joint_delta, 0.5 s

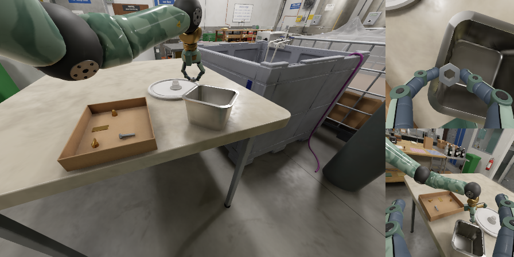R joints 51 19 -9 91 113 -92 29, 398 -53 424, -18 98 -9, 93 20 32, 83, tips 0 -49 96, 0 49 97. L joints 50 28 -34 72 -147 85 -60, 531 230 152, 36 7 -93, 20 -98 0, 18, tips 0 14 96, 0 -14 97. Torso joints 570. Camera 111 37 293, 72 34 -61, 42 -91 0

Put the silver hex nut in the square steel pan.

R500500500501500500501500 L555442432418525458470486t500492497i500510496
